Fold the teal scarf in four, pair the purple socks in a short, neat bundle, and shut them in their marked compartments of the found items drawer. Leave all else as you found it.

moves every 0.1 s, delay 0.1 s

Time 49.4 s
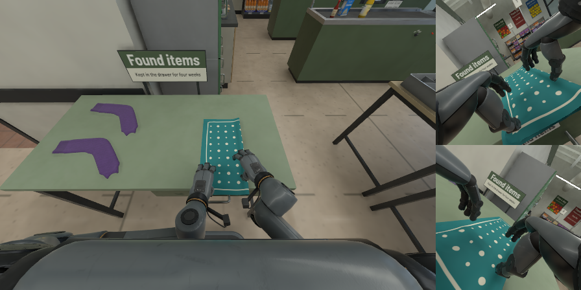C554 R521635318481589541476455586062t517507623i527586625m506586625r484586621e588608207 L491636306513589543498544410062t516493623i527414625m506414625r484413621e397606247 E500554

R505506464511511506500 L492507491512506499500
R502510472509507504500 L495508490510504499500
R500512481507503502500 L497509491508501498500
R501511488507502501500e449477490 L500509491507500498500e501501498
R503509489507502502500e479484493 L501508491507500499500
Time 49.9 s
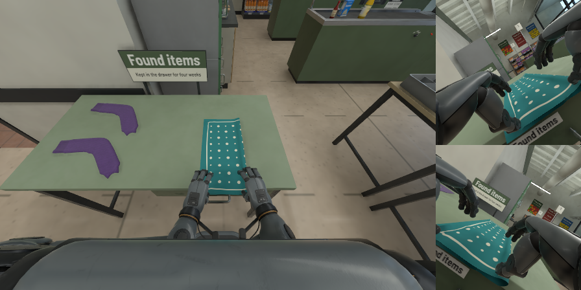C554 R524638303481579558491440579062t517507623i527586625m506586625r484586621e546590175 L489640301519579558493560421062t516493623i527414625m506414625r484413621e391600244 E500554

R501509487508502502500e503490493 L501509490508500499500
R498514482511501502500e516495493 L501514484511499498500
R498519480513502502500e519500497 L501517480514498497500
R500518487512502502500e517507502 L501517487513499498500
R501515498509502501500e514514508 L501514499510499498500
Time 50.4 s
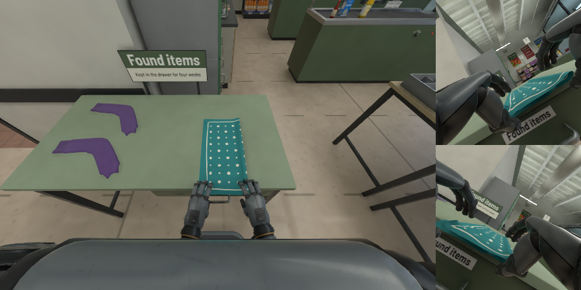C554 R523645295480565573497425566062t517507623i527586625m506586625r484586621e545586171 L489646294520564574497576435062t516493623i527414625m506414625r484413621e393604242 E500554

R500511510506501501500e511517511 L500510511505499499500
R499507517e509518512 L500507517502500500500
R500505518501500500500e508516512 L500505517502500500500
R500504514501500500500e507513510 L500503515
R500502508e504507506 L500502509
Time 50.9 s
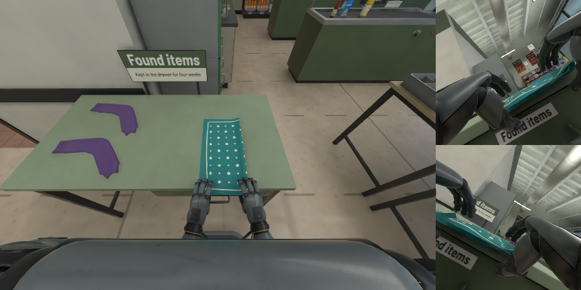C554 R523649302480558579498419559062t517507623i527586625m506586625r484586621e552594177 L489651300520557580498581442062t516493623i527414625m506414625r484413621e397607244 E500554

L500501502500500500500
hold
hold
R500499499t500505500i500497500m500497500r500497500 L500499500t500495500i500503500m500503500r500503500
R500499499t500507500i500495500m500495500r500495500e505499499 L500499499t500494500i500505500m500505500r500504500
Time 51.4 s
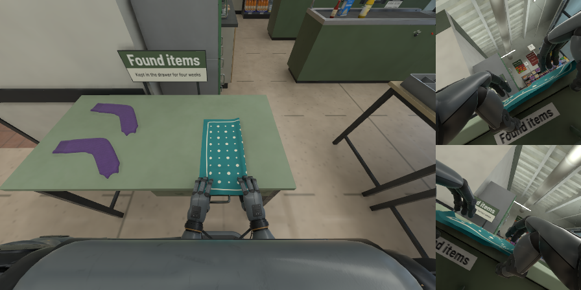C554 R523650303480558579498419558062t517507623i527586625m506586625r484586621e553596178 L489651302520557580498581442062t516492623i527414625m506414625r484413621e398607245 E500554

R500498499m500495500e507500499 L500499499t500494500m500505500r500505500
R500498499t500505500i500495500m500495500r500495500e506500500 L501499498t500495500i500505500m500505500r500505500
Rt500504500i500495500m500495500r500495500e505499500 L501498499t500496500i500505500m500505500r500505500
R499499499t500504500i500495500m500495500r500495500 L500498499t500496500i500505500m500505500r500505500
R499499499t500503500i500495500m500495500r500495500e505500499 L500499499t500497500i500505500m500506500r500505500
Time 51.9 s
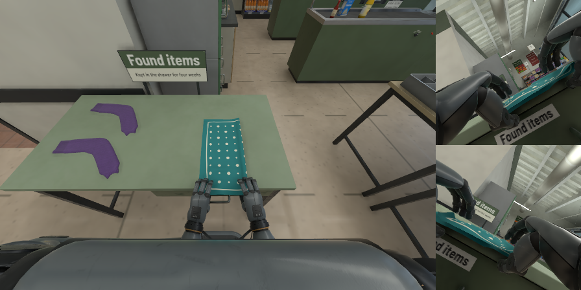C554 R523649303480558579498419559046t517516623i526578625m506578625r485578621e555596178 L489650301520557580498581442046t516484623i526422625m506421625r485421621e398607245 E500554

R500498498t500503500i500495500m500495500r500494500e507500500 L500499499t500497500i500505500m500506500r500505500
Rt500503500i499495500m500495500r500494500 L501499499t500497500i500505500m500506500r501506500
R500499499t500504500i499495500m500495500r501494500 L501499498t500496500i500505500m500506500r501506500
R500499499i499494500m500495500r501494500 L500499498i500505500m500506500r501506500
R500499499t500504500i499494500m500495500r501494500 L500498499t500496500i499505500m500506500r501506500
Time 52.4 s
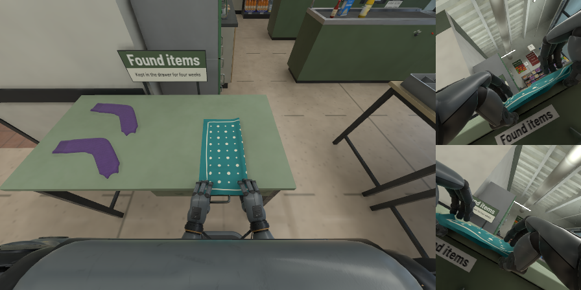C554 R523648302480558579498419558033t517520623i526570625m506570625r485569621e557595178 L489650300520557580498581442033t517480623i526429625m506431625r485429621e397607244 E500554

R500499499t500504500i499494500m500495500r501494500 L500498499t500496500i500505500m500506500r501506500
R500498499t500504500i499494500m500495500r501494500 Lt500496500i499505500m500506500r501506500
Rt500504500i499494500m500495500r501494500 L500499499t500496500i499505500m500506500r501506499
R500499498t500504500i499494500m500495500r501494500 L500499499t500496501i499506500m500506500r501506499
R500499498t500504500i499494500m500495500r501494499 L500499499t500496501i499506500m500506500r501506500
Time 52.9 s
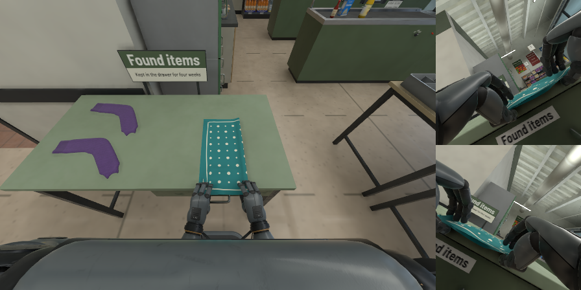C554 R523647301480558579498419559019t517526623i525561625m506563625r486560621e557595177 L489649300520557580498581442019t517474623i525437625m506440625r486439621e397607244 E500554

R500499499t500504500i499494500m500494500r501494499 L500498499t500495500i499506500m500506500
R500499499t500505500i499493499m500494499r501494500 L501498499t500493500i499506500m500506500r500505500
R500498499t500505500i499493499m500494499 L501499499t500493499i499506499m500506499r501506500
R500498499t500505500i499494499m500495500r500495500 L500499498t500494499i499507499m500506499
R500498500t500505500i500495499m500496500r500496500 L500498499t500494500r500506500
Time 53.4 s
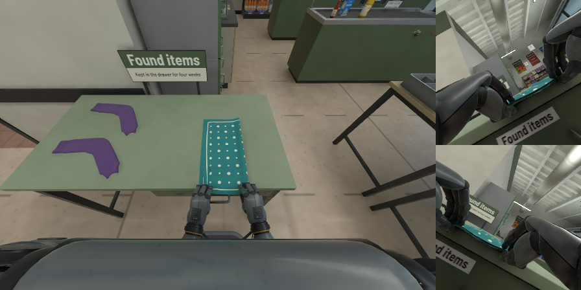C554 R523647301480558579498419558004t517532623i524551625m506554624r487551621e557594176 L490648299520557580498581442002t517466624i524447625m506449625r487447621e397606244 E500554

R500495505500499500500t499505500m500496500 L500494505499500500500i500505500m500504500
R500491510499497500500t500505500m500495500r500498500 L500490511t500494500
R500488513498496500500t500507500 L500488513499500500500i500503499m500502499
R501486517499497499500t501513497i500497499m500498499 L500487515498500500500t501487496i500506498m500505497r500501500
R501486519500497499500t501518496i500497499m500499499 L500487518
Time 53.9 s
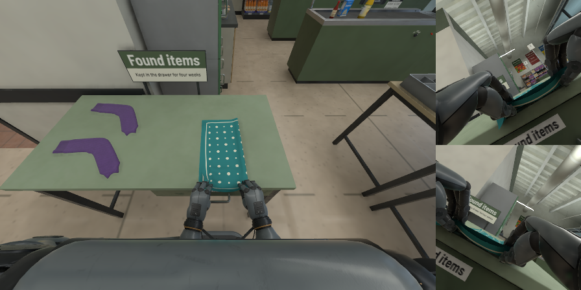C554 R522643304477560577496421561006t516525626i524547624m506548625r487547621e558594178 L489644303520559578498580440000t516467625i524451624m506452625r487452621e396605246 E500554

R501486519501497500500t501523495i500497499m500498499 L500491515499501501500t502486496
R501489516 L500495509499500501500t502486496i499506498
R501493513503500500500 Lt502485495
Rt501534495 Lt502484495i499507497
Lt502483495i499508497m500505498
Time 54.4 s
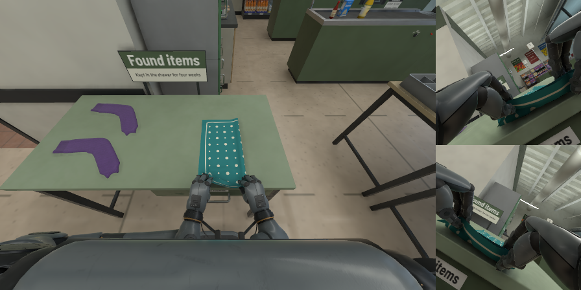C554 R522640307474563573493423564015t517513627i523544623m506546623r487547621e558595178 L489640308520560578497579439000t516465625i524450625m506452625r487453621e394604248 E500554

Lt502482494
Lt502481493i499509496
L500502503t503480493i499509496m500506497
L501502505t503479493i499510496
L501502505t503478493i499511496
Lt503478492
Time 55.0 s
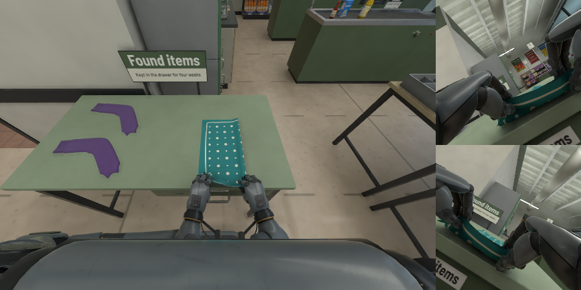C554 R522640307474563573493423564015t517513627i523544623m506545623r487547621e558595178 L490640308520560578497580439000t516464624i524450625m506452625r487453621e395604248 E500554

hold
Lt503477491i499512495
hold
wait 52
R501497506
R500499501
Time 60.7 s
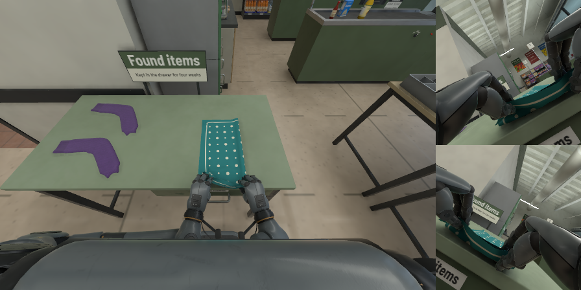C554 R522640307474563574493423563012t517516627i523544623m506545623r487547621e558595178 L490640308520560578497580439000t516464625i524451624m506452625r487453621e395604248 E500554

R498506494t501518495i500499499
R499506489t502515495i500495498
R500507488t502516495i499494498m500498499
R500508491t502517495i499493498m500497499
R500509493t502517495i499492497
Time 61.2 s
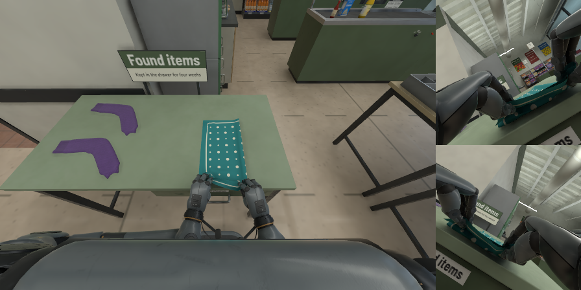C554 R522642303475560576493421561000t516535625i524549624m506547624r487547621e560594177 L490641308520560578497579439000t516464625i524451624m506452625r487453621e395604247 E500554

R500508494t502518494
R500504496t502520493i499492496m500496498
Rt503521493i499491496
Rt503522493i499490496
Rt503522492i499489495
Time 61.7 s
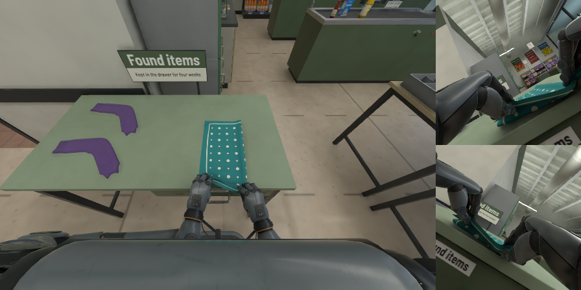C554 R522645301474560576493421561000t516535625i524549624m506547624r487547621e562593176 L490641308520560578497579439000t516464625i524451624m506452625r487453621e395604247 E500554

Rt503523492i499488495m500495497
hold
hold
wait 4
Re495499499
Re487499498
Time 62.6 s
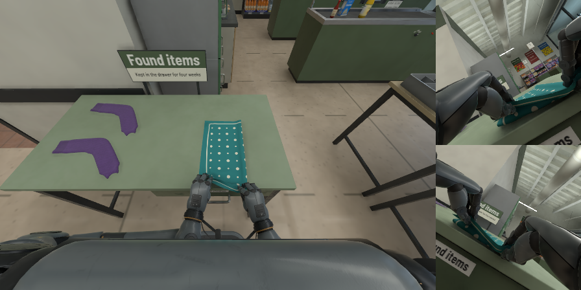C554 R522645300474560576493421561000t516535625i524549624m506547624r487547621e562593176 L490641308520560578497579439000t516464625i524451624m506452625r487453621e395604247 E500554

Re481499497
Re479498497
Re479498498
Re479498499
R501496500e481496499 L500499500
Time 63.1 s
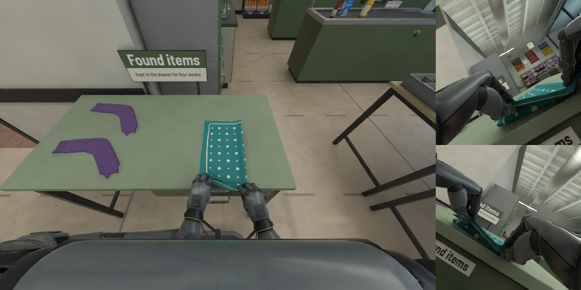C554 R522645300475560576493421561000t516535625i524549624m506547624r487547621e552592175 L490641308520560578498579439000t516464625i524451624m506452625r487453621e395604247 E500554

R501486500e487492496 L500496500
R500478503499500500500 L500492503499500500500
R500473511497500499500 L500486510496501500500
R500470522494499498500 L500479519493501501500
R500467533490498498500 L501471528490502502500e492489515
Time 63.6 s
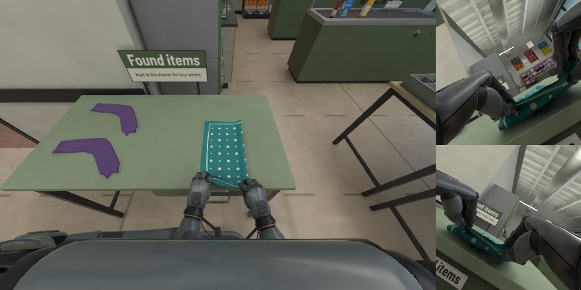C554 R522636303475562574493422563000t516535625i524549624m506547624r487547621e547589174 L490637310520562576497578437000t516464625i524451624m506452625r487453621e394603248 E500554

R500464540487498497500t503527490i499487494m500494497 L501465534487502503500e493488520
R501464542486498497500t504530487i499484493m500493496e534544542 L501463536486502503500t504473490i499513495m500507496e495488522
R501464541486498497500t505534484i499482491m500491495e546549561 L501463536487502503500t504469487i499515493m500509495e499489526
R503464542486499496500t506537482i498480490m500490495e540547578 L502462536487502503500t505466485i499517492e502488531
R502465542486499496500t506540479i498478489m500489494e524540590 L502464536486502503500t506463482i498520490m500511494e504485536
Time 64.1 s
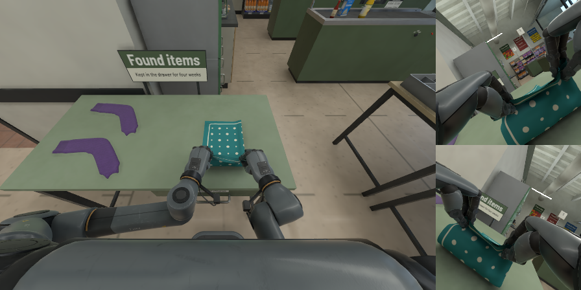C554 R522618323476579557487439578000t516536625i524548624m506547624r487547621e562608193 L490620327519579559491561421000t516463625i524450625m506452625r487453621e391597259 E500554

R500466544486498496500t507541478i498477488e509530599 L501466537485502503500t506460480i498522489m500512493e506482539
R499471545485498495500e499518601 L500471539485502503500t507459478i498523488m500513492e508479540
R500481547484499495500e494504597 L501481542484502503500e510478539
R501493548483500496500e500492586 L502494544483502504500t507460478
R501506546484501496500e507484568 L502507543484502503500
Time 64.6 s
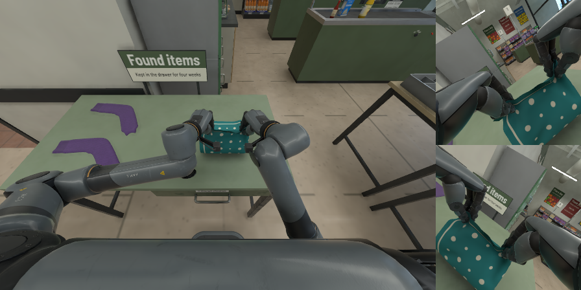C554 R523603346481593532481464591000t516537624i524549624m506548625r487547621e567622244 L491604348517593534485536408000t516462624i524450625m506451625r487453621e395586279 E500554

R502517542485501496500m500488493e503483551 L502517540485502503500
R502525537486501497500e496486538 L501524537486502503500
R501528535487502497500e493487533 L500528536486502503500
R501530535487502497500 L500531536486502503500
R501531536487502497500 L500532536487501503500
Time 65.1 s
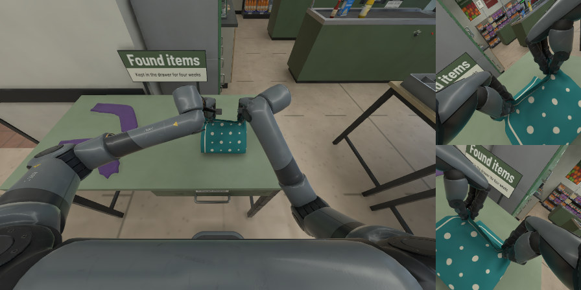C554 R523612368487599504481493598000t515538624i524549624m506548625r487547621e566613273 L492613368511599505479507403000t515462624i524450625m506451625r487453621e404580294 E500554

R502531537487502497500 L501532536487501503500
R502530535488502498500 L500532535487501503500
R500528532489501498500e494474531 L500530533489501503500
R501526527492501498500e499474527 L500526527492501502500
R503521521496501498500e498480518 L499522520495501502500
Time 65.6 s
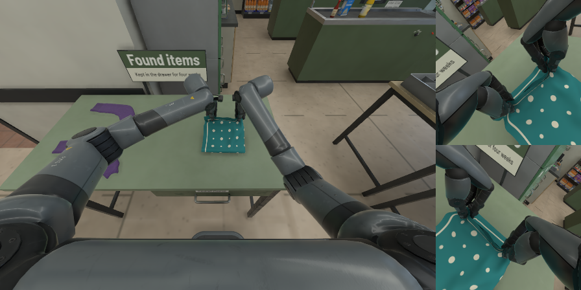C554 R523627386492597479484519597000t515538624i524549624m506548625r487547621e561601291 L492629386506598480476482405000t515462624i524449625m506451625r487453621e422577304 E500554

R502518515498501499500e494488511 L498519515497500501500
R501516512 L499517512
R500516511 L499517512
R500516511 L499516512
R501513509e498492506 L499513509
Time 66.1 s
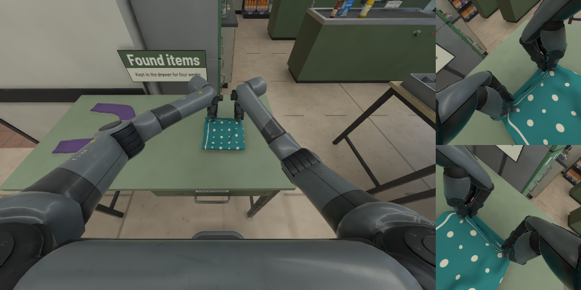C554 R524637395493596474486525596000t515538624i524549624m506548625r487547621e558593298 L492638395505596474475476406000t515461624i524449625m506451625r487453621e436576308 E500554

R501506505 L500507505
Lt506465483i498521490m500512494
Rt506535483i498480490m500489494 Lt505472488i499517493m500510495
Rt505529487i499484492m500491495 Lt503479492i499513495m500508496
Rt504521492i499488495m500494496
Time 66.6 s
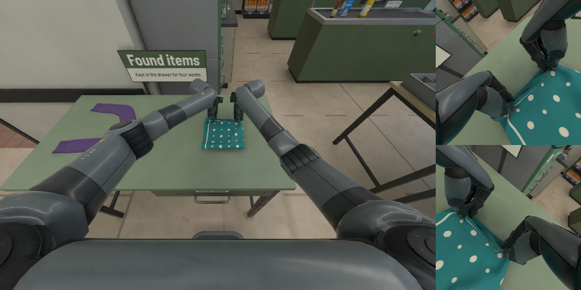C554 R524641397493596474486524596000t515538624i524549624m506548625r487547621e557591300 L492642397505596474475476406000t516462624i524449625m506450626r487453621e440576308 E500554

hold
L499499498
Rm500493497
hold
hold
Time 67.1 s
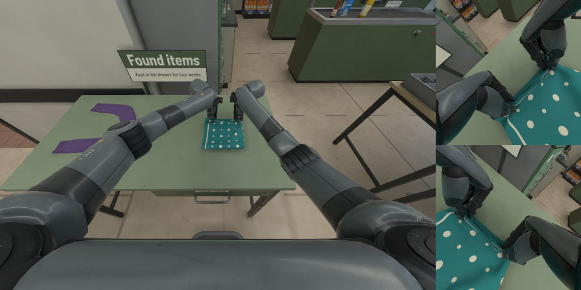C554 R524641397493596475486524596000t515537624i524549625m506549625r487547621e557591300 L492642397505596474475476406000t515463624i524450625m506451626r487453621e439576308 E500554

hold
hold
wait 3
Rt503514495i500495498m500500498r499506501 Lt503485495i500506498m500501498r500494501
Rt502494499i501514502m500513500r498522502 Lt501506500i501486502m500484501r498478502
Rt502474500i503532501m500531502r497533502 Lt501526500i503469501m500465502r497467502
